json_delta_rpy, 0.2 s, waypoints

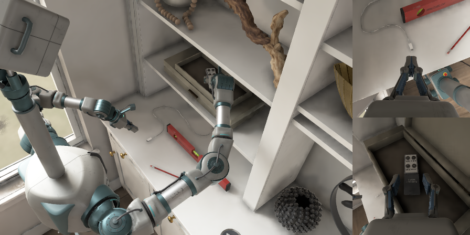R 730 22 398, 52 61 -59, 76 -65 0, 56. L 438 246 110, 49 -29 -82, -50 -86 1, 0. Base. Camera -120 -625 1356, 46 47 -75, 72 -70 0

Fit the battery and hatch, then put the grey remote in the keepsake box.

{"right": {"position": {"x": -4.6, "y": 4.8, "z": 14.3}, "rotation": {"roll": 4.6, "pitch": -3.8, "yaw": -0.1}}, "left": {"position": {"x": -0.1, "y": -0.2, "z": 0.0}}, "base": {"forward": -0.1, "left": 0.0, "turn_left": 0.0}}
